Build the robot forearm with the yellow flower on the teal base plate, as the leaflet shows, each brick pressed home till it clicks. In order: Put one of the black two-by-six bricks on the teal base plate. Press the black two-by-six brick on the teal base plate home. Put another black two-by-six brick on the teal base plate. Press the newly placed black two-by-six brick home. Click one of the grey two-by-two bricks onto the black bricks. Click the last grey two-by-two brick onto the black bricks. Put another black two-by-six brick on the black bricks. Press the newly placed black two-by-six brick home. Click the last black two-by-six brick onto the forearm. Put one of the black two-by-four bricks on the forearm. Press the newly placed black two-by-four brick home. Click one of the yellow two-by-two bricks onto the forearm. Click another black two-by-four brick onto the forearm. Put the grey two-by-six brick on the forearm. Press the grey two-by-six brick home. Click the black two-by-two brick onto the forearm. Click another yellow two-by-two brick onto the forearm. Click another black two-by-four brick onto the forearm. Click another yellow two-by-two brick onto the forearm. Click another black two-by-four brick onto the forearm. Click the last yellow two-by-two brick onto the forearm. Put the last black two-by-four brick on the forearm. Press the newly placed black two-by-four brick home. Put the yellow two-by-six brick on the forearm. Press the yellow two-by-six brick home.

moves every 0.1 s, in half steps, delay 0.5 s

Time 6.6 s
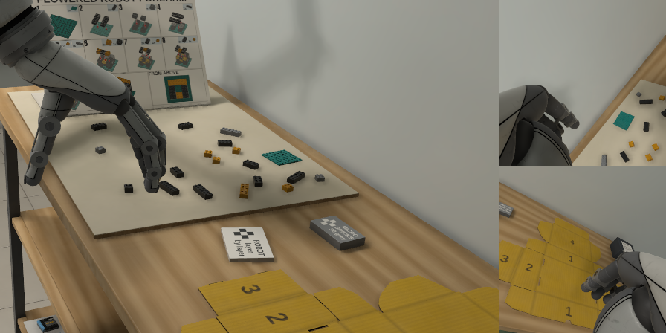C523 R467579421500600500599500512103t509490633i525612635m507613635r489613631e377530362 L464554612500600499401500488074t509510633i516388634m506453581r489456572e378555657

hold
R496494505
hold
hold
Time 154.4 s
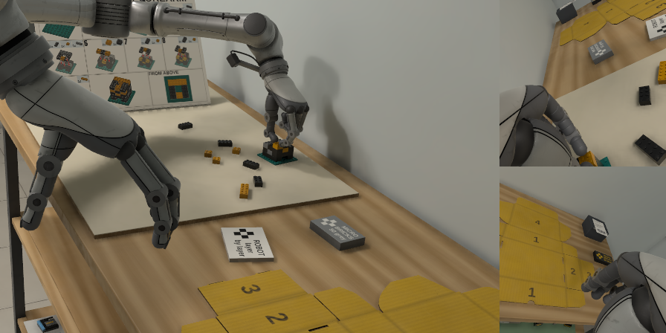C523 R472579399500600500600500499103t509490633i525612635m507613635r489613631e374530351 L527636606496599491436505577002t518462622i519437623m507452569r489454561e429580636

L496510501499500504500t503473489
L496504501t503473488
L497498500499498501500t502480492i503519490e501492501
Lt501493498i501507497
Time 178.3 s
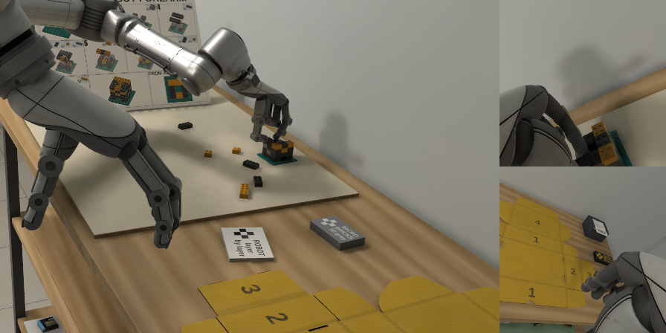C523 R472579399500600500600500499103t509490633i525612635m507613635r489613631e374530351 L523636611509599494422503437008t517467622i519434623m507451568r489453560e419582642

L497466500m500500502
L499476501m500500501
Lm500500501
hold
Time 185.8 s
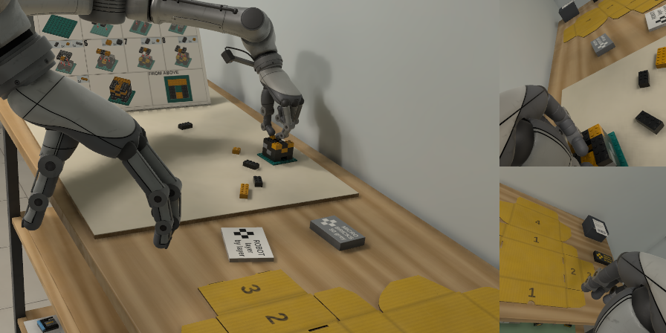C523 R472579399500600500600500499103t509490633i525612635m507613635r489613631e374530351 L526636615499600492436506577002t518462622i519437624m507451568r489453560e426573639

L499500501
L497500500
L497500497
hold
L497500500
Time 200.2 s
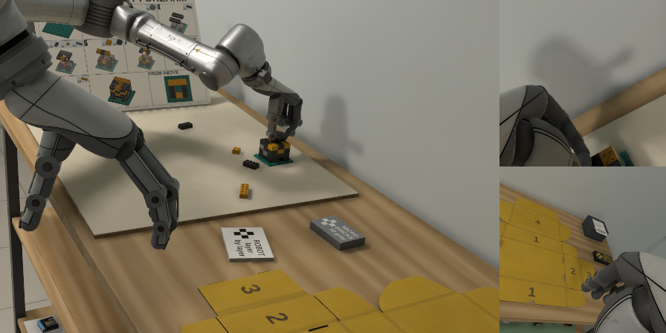C523 R472579399500600500600500499103t509490633i525612635m507613635r489613631e375530351 L529636615503600496417501444000t519454619i520444623m507453576r489456568e424580639

L500496500502500513500t501488495i503514490m500500501r500500501
L499484501t499504501i500498498m500502504r500501505
L496472501t497515502i498486501m500500508r500502507
L494468500t497516502i498485501r500501506
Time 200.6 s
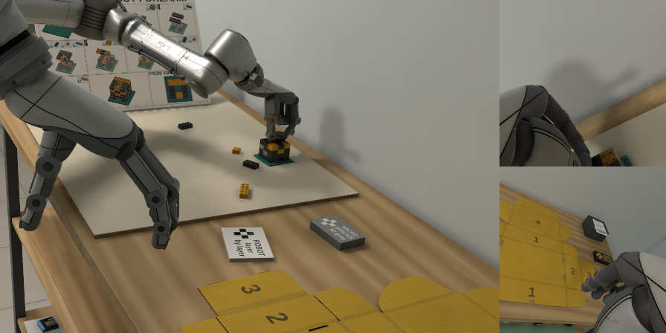C523 R472579399500600500600500499103t509490633i525612635m507613635r489613631e375530351 L529636615514599494417509444000t519454619i520444623m507453573r489456565e420582641

L496472499r500500504
L500478500m500499502
L500486500m500500501
L499494501
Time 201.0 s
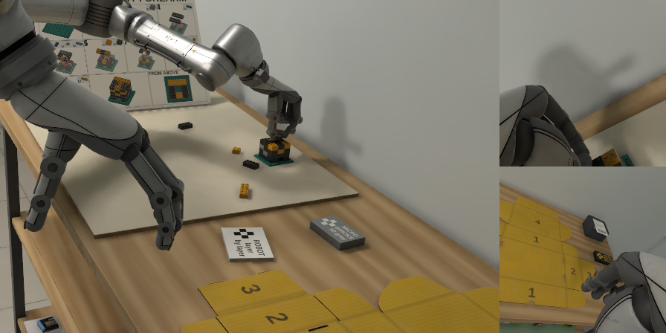C523 R473579399500600500600500499103t509490633i525612635m507613635r489613631e374530351 L529634615507600494417503444000t519455620i520442622m507454574r489456566e422579641

hold
hold
L494508497t500499500i500502500
L491518495t501496500i501505500
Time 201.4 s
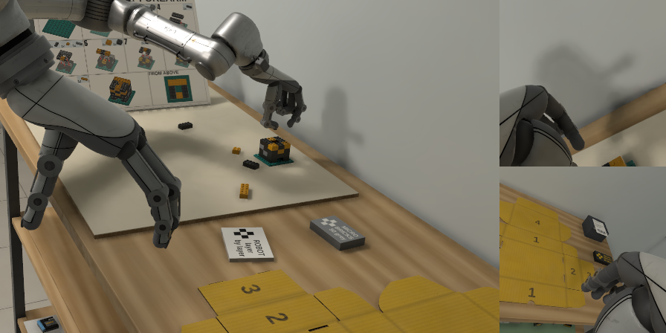C523 R472579399500600500600500499103t509490633i525612635m507613635r489613631e374530351 L529629615508600495417503444013t516470622i518429624m507453580r489457571e422577641

L490520496
L491516497t501496500i501505500
L494508497t501496500i500505500
Lt501496500i500505500
Lt501496500i500505500
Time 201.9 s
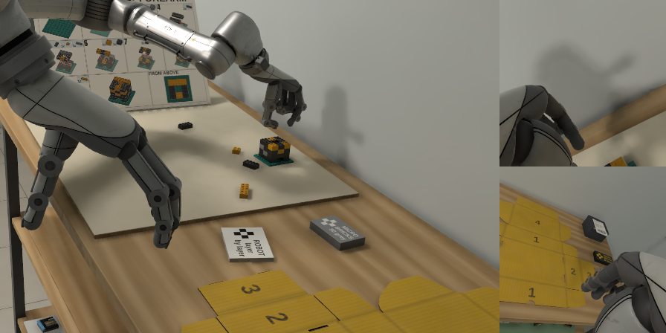C523 R472579399500600500600500499103t509490633i525612635m507613635r489613631e374530351 L529630615507600495417503444013t516470622i518429624m507453580r489457571e422577641

Lt501496500i501505500
L499500501t501496500i501505500
Lt501496501i501505500e504496499
L497502500t500496501i500505500
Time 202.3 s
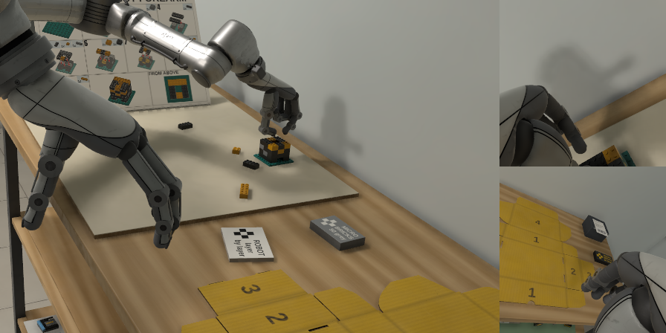C523 R472579399500600500600500499103t509490633i525612635m507613635r489613631e374530351 L528633614507600495417503444006t517466622i519434624m507453580r489457571e421579641

L497506500t501496501
L497514500497500500500t500497499i500503499
L499522501492500500500t501488495i502511494m500500498r500500498
L499528501490500502500t502487494i503512493m500500496r500500497
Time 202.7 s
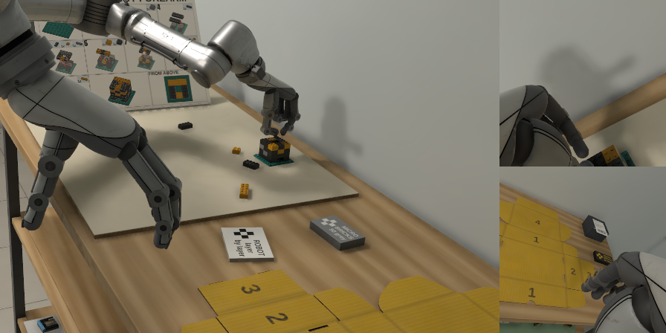C523 R472579399500600500600500499103t509490633i525612635m507613635r489613631e374530351 L528633614507600495417503444000t518460622i520440624m507453580r489457571e421579641

L497534503493500504500t502478490i504519487r500500497
L499534501503500511500t503474488i505523484m500500497r500500497
L499532499514500514500t503475489m500500497r500500497
L497532497518498501500t503476490i505521487m500500497r500500497
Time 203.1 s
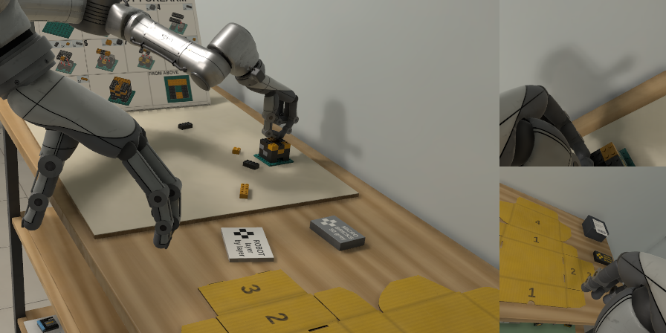C523 R472579399500600500600500499103t509490633i525612635m507613635r489613631e374530351 L527635614508600494417503444000t518457623i520444624m507453580r489457571e421579641

L494532497514500488500t503476489i505521486m500500497r500500497
L493532499500502486500t503475489m500500497r500499497
L493530502487502490500t503475489m500500497r500499497
L496522501490500502500t502477491i504520488m500500497r500499497
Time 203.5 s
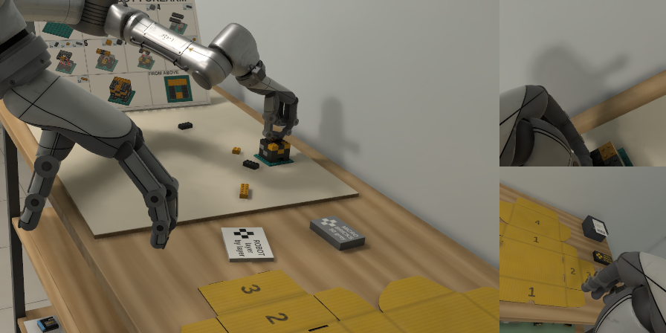C523 R472579399500600500600500499103t509490633i525612635m507613635r489613631e374530351 L528636614507599489417500444000t519456620i520446622m507453576r489457569e422579641

L497510500499500513500t502480492i504518489
L499498499502500513500t501488496i502511494m500500501r500500501e518484493
L497484500t499503500i500495499m500502504r500501506
L496474501t498514501i498484501m500500507r500500508
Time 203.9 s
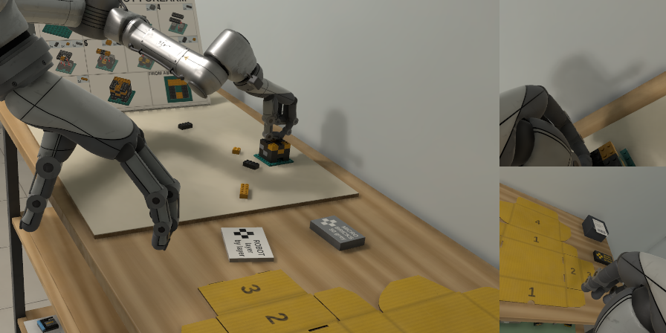C523 R472579399500600500600500499103t509490633i525612635m507613635r489613631e375530351 L528636614512599499417509444000t519455620i520446621m507453572r489456564e421581641

L496470501t498514501i498484501m500500507r500501506
L497472500i498488502m499499506r500500505
L499478499m499499504
L500488500i499499500
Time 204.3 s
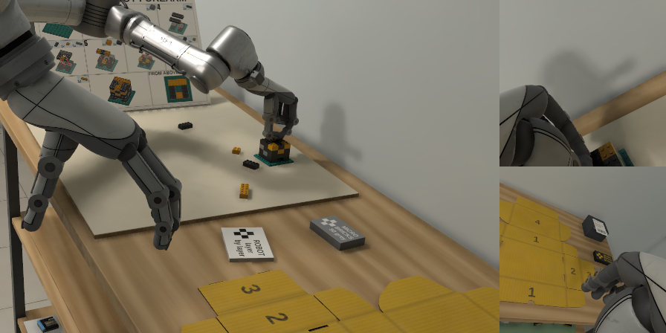C523 R472579399500600500600500499103t509490633i525612635m507613635r489613631e375530351 L528636614508600495417504444000t519455621i520446622m507453570r489455562e421579641

Lt500501500m500500501
hold
hold
L486494486500504500500t499504500i499497500
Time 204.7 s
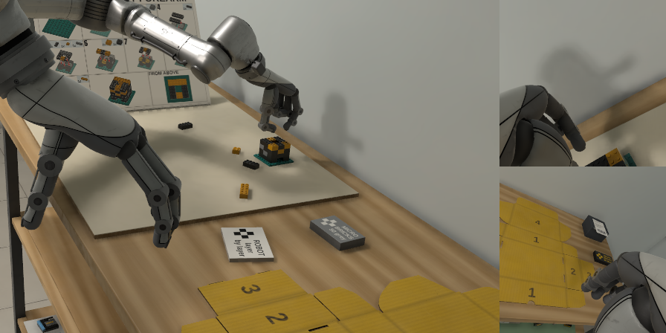C523 R472579399500600500600500499103t509490633i525612635m507613635r489613631e374530351 L527630614508600495417504444010t517468622i519430623m507453578r489457570e421576642

L474490472500510500500t499507500i499493500
L468494467501530501500t499507500i499493500
L470500468503552503500
L473502471503562503500
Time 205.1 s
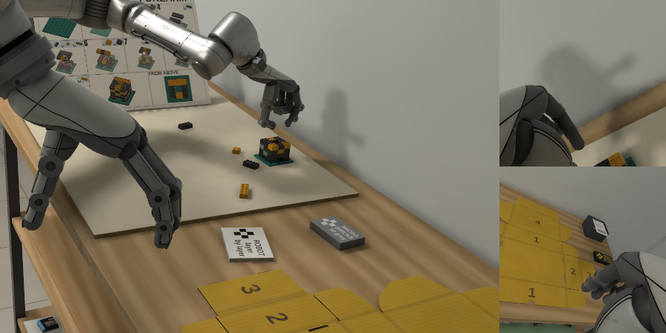C523 R472579399500600500600500499103t509490633i525612635m507613635r489613631e374530351 L528629614508600495417503444013t516470622i518429623m507453580r489456572e421576642

L475504474503564503500
L477504475504564501500e485468510
L477506475503564500500e490470507
L477506475503564500500
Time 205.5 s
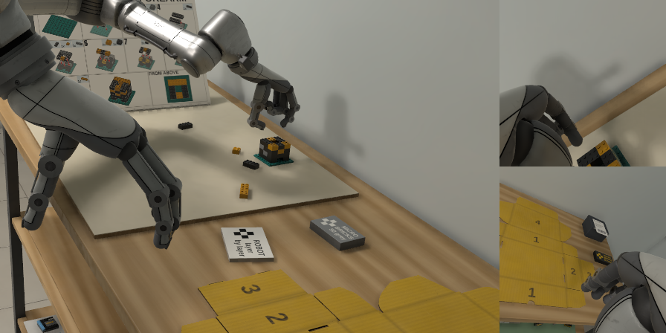C523 R472579399500600500600500499103t509490633i525612635m507613635r489613631e374530351 L523628608506600495409503458023t515476622i517422624m507453580r489456572e418574644

L478510476503562500500
L483522481503558500500
L488534486501550499500
L493536493500528500500
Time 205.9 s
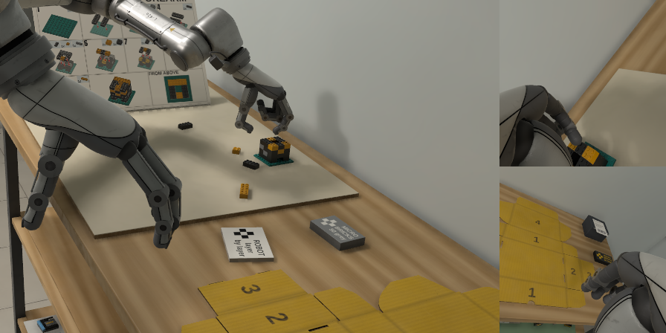C523 R472579399500600500600500499103t509490633i525612635m507613635r489613631e374530351 L518629602502600497400503504024t515477622i517421624m507453580r489456572e413568647

L496526499
L497514500500502500500
hold
hold
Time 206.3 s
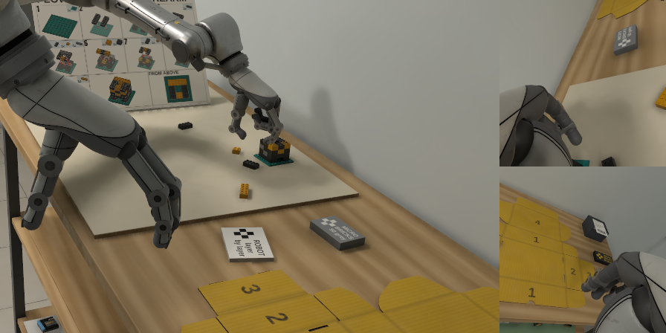C523 R472579399500600500600500499103t509490633i525612635m507613635r489613631e374530351 L514632598502600499410502543024t515477622i517421624m507453580r489456572e412565647

hold
L500512497
L500524494
L499524496
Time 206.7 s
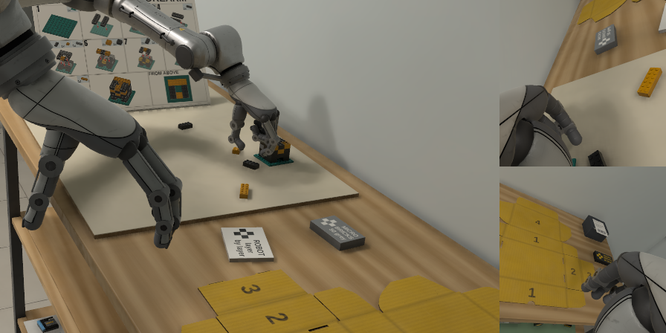C523 R472579399500600500600500499103t509490633i525612635m507613635r489613631e374530351 L513639597502600499416502554024t515477622i517421624m507453580r489456572e413567647

L499516499
L497510500
L497506500t500498500i500502500
Lt501495500i501505500
Lt501495500
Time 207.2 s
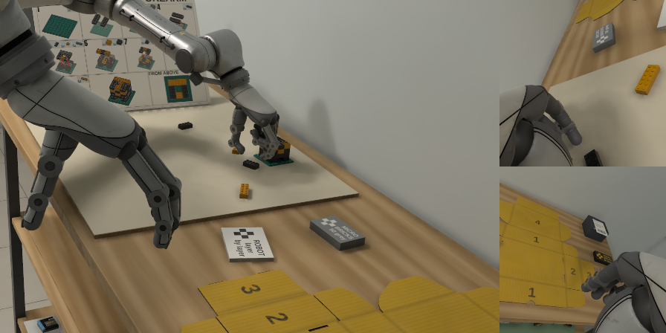C523 R472579399500600500600500499103t509490633i525612635m507613635r489613631e374530351 L513641597502600499416502554024t515477622i517421624m507453580r489456572e414568646

Lt501495500i501505500
Lt501496500i501505500
Lt501496500i500505500
Lt501496500i500505500
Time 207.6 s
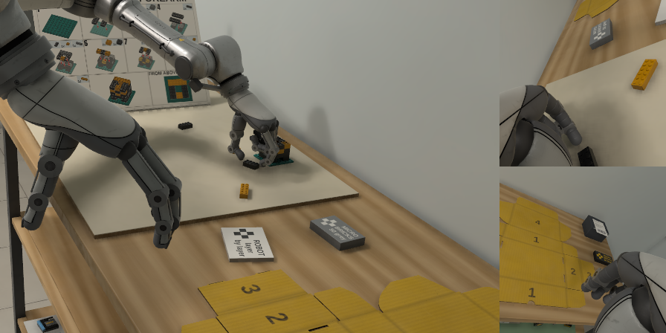C523 R472579399500600500600500499103t509490633i525612635m507613635r489613631e374530351 L513644596502600499416502554024t515477622i517421624m507453580r489456572e414570646

Lt500499500i500501500
Lt500496499i500504498m500500498r500500498
Lt500495499i501505498m500500497r500500497
L497498500t501494499i501506498m500500496r500500497
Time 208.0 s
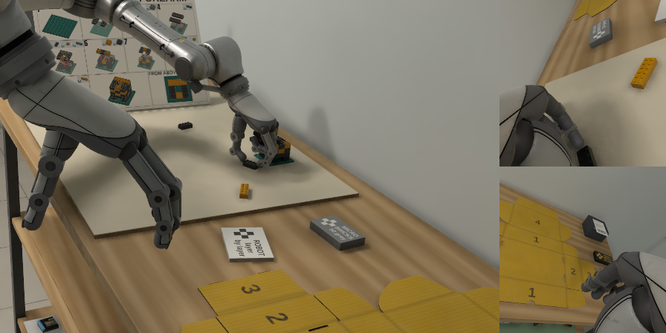C523 R472579399500600500600500499103t509490633i525612635m507613635r489613631e374530351 L513644596502600499416502554015t516471622i518427624m507453580r489456572e414570646

L497486500t500494498m500500497r500500497
L499470501500502500500t500493498i501507498m500500497r500500497
L499448501499514501500t500495498i500505498m500500497r500500497
L503434503496528504500t500496499i500504498m500500497r500500497
L517438517494540506500t500496499i501505498m500499497r500499497
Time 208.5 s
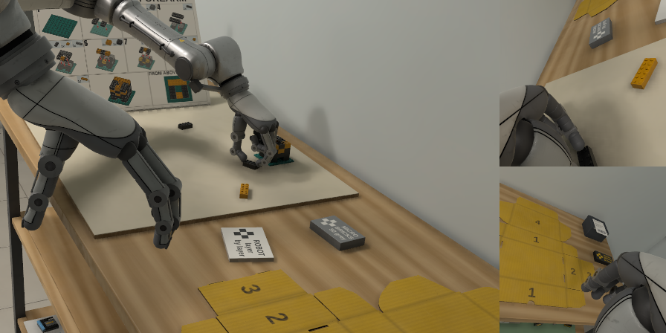C523 R472579399500600500600500499103t509490633i525612635m507613635r489613631e374530351 L513644596502600499416502554013t516470622i518429624m507453578r489456570e414570646

L533452529494548506500t500495499
L540476533493540504500t500494498i501506498m500499498r500499498
L539498532496528504500t500493498i501507498m500499497r500499498
L527510524t500492498i501508497r500499498
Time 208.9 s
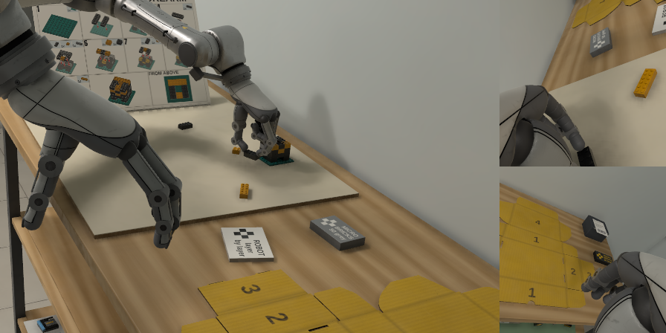C523 R472579399500600500600500499103t509490633i525612635m507613635r489613631e374530351 L513637597501600498420501560013t516470622i518429624m507453574r489456566e414567646

L514512514500504500500t500491498i501509497r500499498
L504508507t500491498m500500499
Lt500494498i501506497
Lt500496498i501504498
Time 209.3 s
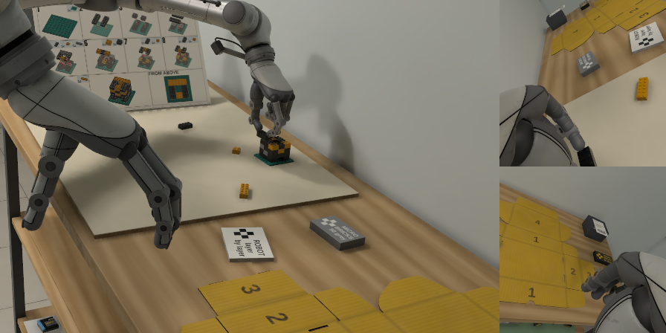C523 R472579399500600500600500499103t509490633i525612635m507613635r489613631e374530351 L519629602497600495439502579013t516470622i518429624m507452571r489455563e423566642

L497500500t500496498m500501502r500501502
Lt500496499m500501503
L500502503497500506500t500496499r500501502
L501504504495500509500
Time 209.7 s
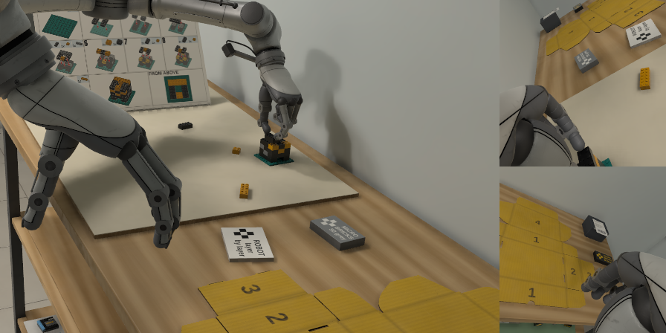C523 R472579399500600500600500499103t509490633i525612635m507613635r489613631e374530351 L524632606495600494444502583013t516470623i518429624m507451569r489454561e428570638

L501506501
L499506501499500501500
hold
hold
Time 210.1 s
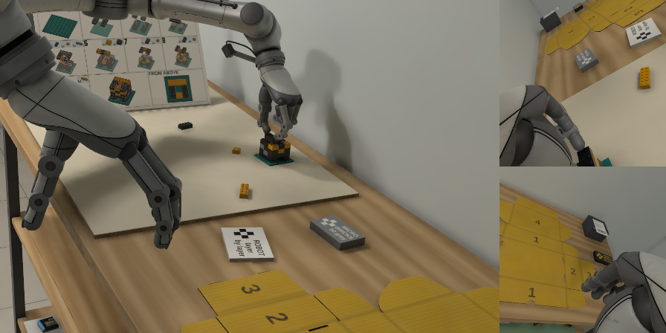C523 R472579399500600500600500499103t509490633i525612635m507613635r489613631e374530351 L523632606495600494444502583013t516470622i518429624m507452571r489455563e428570638

Lt500496499m500500501r500500501
Lt500496499
Lt500496499
L499500501500498500500t500496499
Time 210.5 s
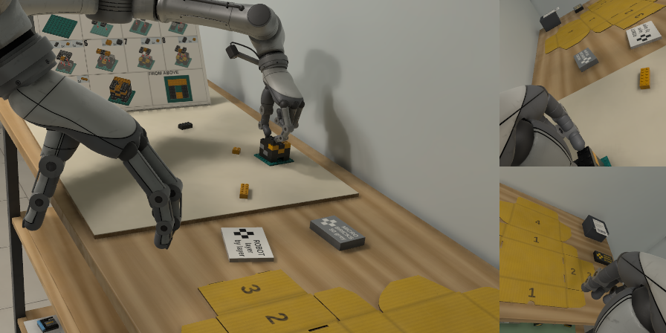C523 R472579399500600500600500499103t509490633i525612635m507613635r489613631e374530351 L524633606491599492444502583013t516470622i518429623m507452571r489455563e430571636

hold
L497500503
hold
hold
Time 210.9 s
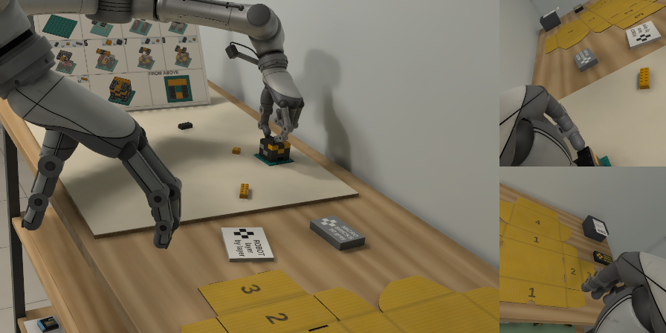C523 R472579399500600500600500499103t509490633i525612635m507613635r489613631e374530351 L524633606491599492444502583013t516470622i518429623m507453572r489455564e430572636

Lt500495499i501505499m500500499r500500499
L497502500t500492498i501508498
L497506500t501485496i502514495
L497512500t502477492i504522489m500500499
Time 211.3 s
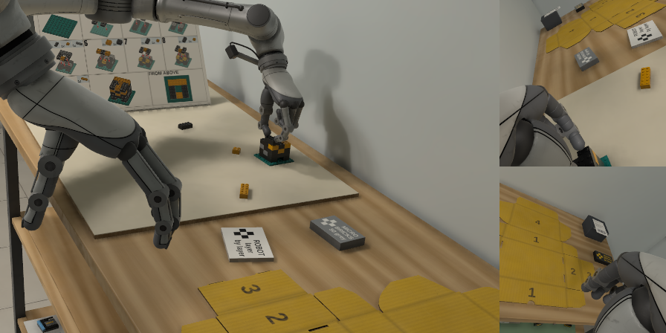C523 R472579399500600500600500499103t509490633i525612635m507613635r489613631e374530351 L524633606491599492443502582013t516470622i518429623m507452572r489455564e430572636

L497518500t502473490i504525487m500499498r500499499e506504494
L497524500t502473490r500499498
L496528499504500496500t502474490i501525487m500499498
L496532499507502493500t502474491
L496532501497502506500t502474491m500500499r499499499
L499532504489500517500t503473491m500500499
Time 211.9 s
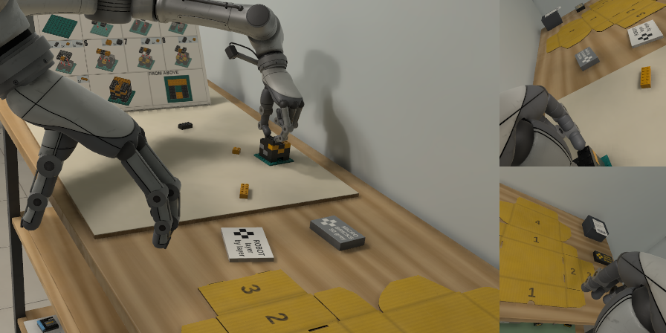C523 R472579399500600500600500499103t509490633i525612635m507613635r489613631e374530351 L524634606492599491443503582013t516470622i520429624m507452571r489455563e430572636

L497530503497500509500t502473491
L494528500507500493500t502473491
L494520500506500494500t502473491
L496512501500500503500t502473491
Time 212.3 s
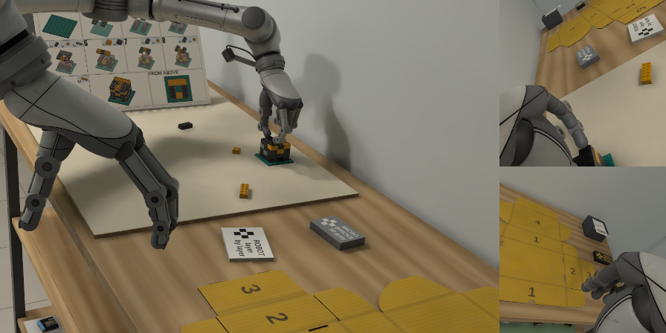C523 R471579399500600500600500499103t509490633i525612635m507613635r489613631e374530351 L524634606496600494443503582014t516470621i523430623m507451569r489454561e429571637

L497504503497498506500t503473491
L496500501t502479494i500520491
L496498501500498500500t500493498i499507497
Lt500501499i500500499
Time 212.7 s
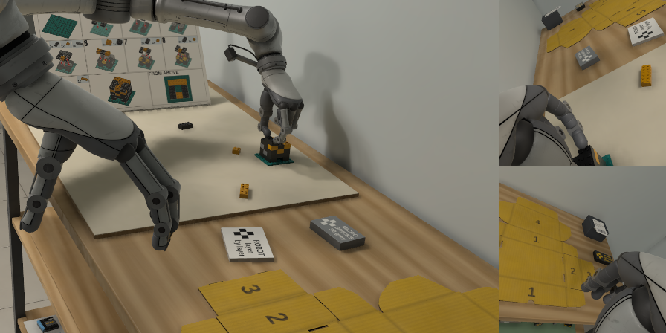C523 R472579399500600500600500499103t509490633i525612635m507613635r489613631e375530351 L524634606494600493443503582014t516471621i522430622m507451568r488453561e430572636

Lt500502499
Li501499500
Lt500502500i501498500
Lt499504500i500496500
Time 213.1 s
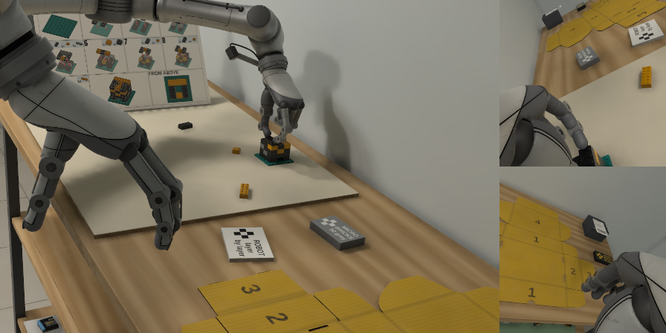C523 R472579399500600500600500499103t509490633i525612635m507613635r489613631e374530351 L524634606491599491443502582013t516470622i522430624m507451568r488453561e430571636

Lt499503500i498495500m500501504r500501503
Lt500502501i497496501m500501506r501503506
Lt500501501i497497501m500500506r501503507
L499496499i497499501m500500507r501502507
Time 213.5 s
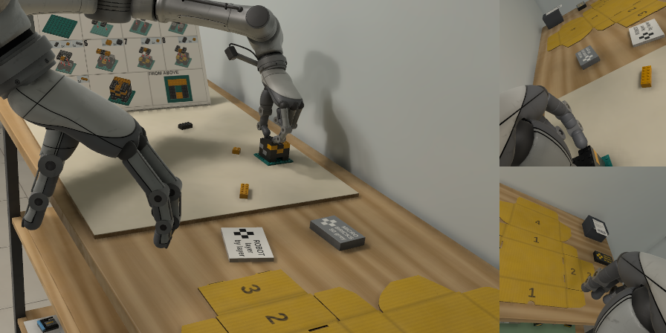C523 R472579399500600500600500499103t509490633i525612635m507613635r489613631e374530351 L524634607491599491442502582015t516472621i522429623m507451568r488453561e430571637

L499488499m500500506
L497478500i498500500m500501505r500500503
L497468500
L499464499
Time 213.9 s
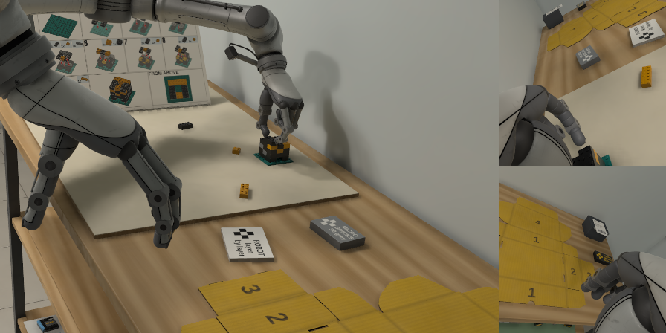C523 R472579399500600500600500499103t509490633i525612635m507613635r489613631e374530351 L524634607491599491442502582020t516475621i521425623m507452571r489454563e430571637

L499474499r500500501
hold
hold
hold
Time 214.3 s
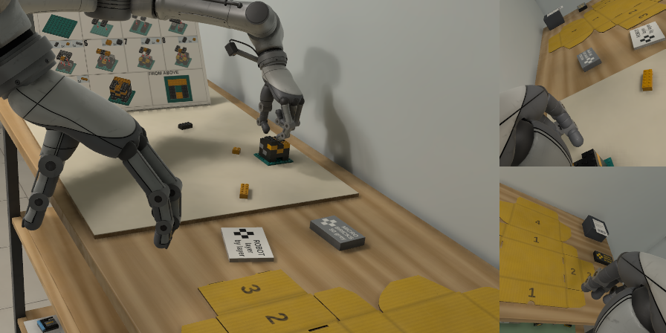C523 R472579399500600500600500499103t509490633i525612635m507613635r489613631e374530351 L524631607491599491442502581021t515475622i517424624m507453579r490456570e430570637

L482494507t501496500i501504500e493490507
L465492516501506499500t500497499i500503499
L454494522501526496500t501489497i502511496m500500498r500500498
L448500525503546494500t500498500i500502500m500500501r499500500
L451504522503556494500t500497500i500503500m500500501
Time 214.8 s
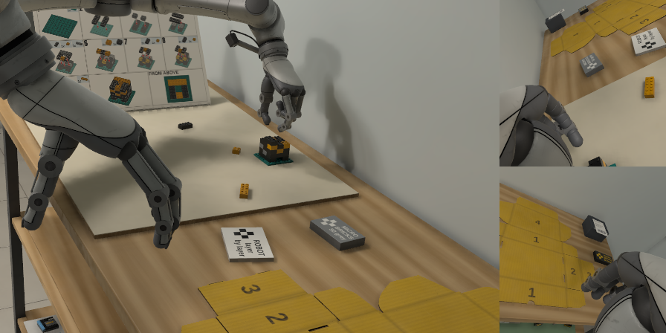C523 R472579399500600500600500499103t509490633i525612635m507613635r489613631e374530351 L524627606491599491442502582021t515475622i517424624m507453580r490456571e429568637

L457508519503558494500t500491499i501509498m500500498r500500498
L459514516501558493500t500501501i500499501m500500501r501500500
L461522515501558493500m500500501e517512488
L473534510500552494500i499493502r500500502
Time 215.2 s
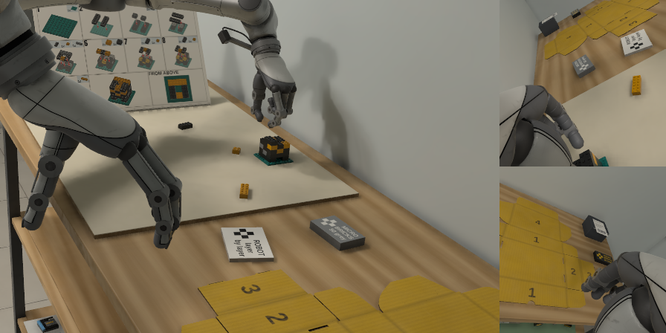C523 R472579399500600500600500499103t509490633i525612635m507613635r489613631e374530351 L519626609492599493446502584016t516472622i518427623m507453580r490456571e425566640

L487544504499540496500
L496542499499522499500
L499528499
L497514500
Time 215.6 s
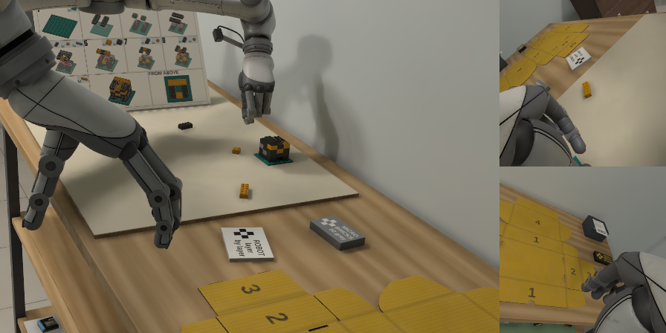C523 R472579399500600500600500499103t509490633i525612635m507613635r489613631e374530351 L509628614496600497489502599003t517464621i519435621m507453578r489456570e425569640

hold
hold
hold
L500506497
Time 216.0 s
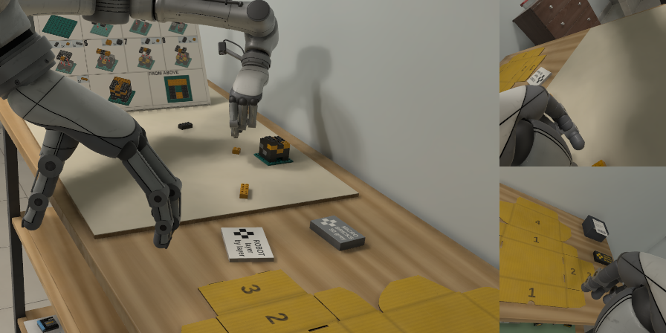C523 R472579399500600500600500499103t509490633i525612635m507613635r489613631e374530351 L506637615500600497518503598013t516470622i518428623m507453580r489456571e429573637

L500512494
L498514493
L499512496501500499500
L499512499
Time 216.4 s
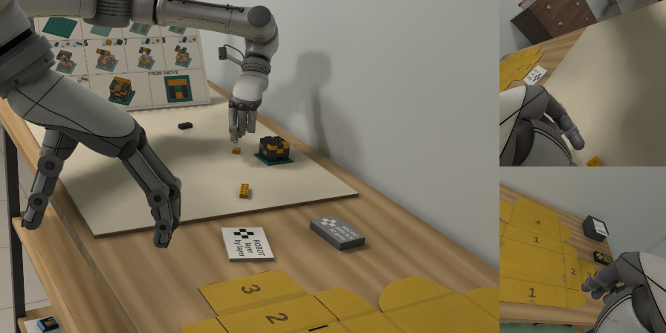C523 R472579399500600500600500499103t509490633i525612635m507613635r489613631e374530351 L505639616499600497518503598013t516470622i518428623m507453580r489456572e429574637

L497512500
L497510500
L497506500t500498500i500501500
Lt501495500i500505500
